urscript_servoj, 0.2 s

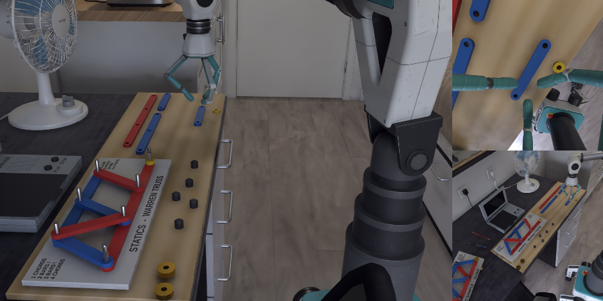R joints 120 101 -119 122 -97 86 37, 339 -426 40, 1 1 -100, -96 27 0, 31, tips 0 -22 168, 19 11 168, -19 11 167. Torso joints 256. Base. Camera 495 777 513, -16 -88 -44, -98 19 0
servoj([2.0973, 1.7679, -2.0854, 2.1208, -1.6993, 1.5031, 0.6467])
rq_move(210)
set_thumb([0.000, -0.022, 0.168])
set_index([0.019, 0.011, 0.168])
set_middle([-0.019, 0.011, 0.167])
set_torso([0.256])
set_base([0.000, 0.000, 0.0000])

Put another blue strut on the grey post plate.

servoj([2.0654, 1.7787, -2.1083, 2.1058, -1.7306, 1.4581, 0.6039])
set_thumb([0.000, -0.022, 0.167])
set_index([0.018, 0.011, 0.167])
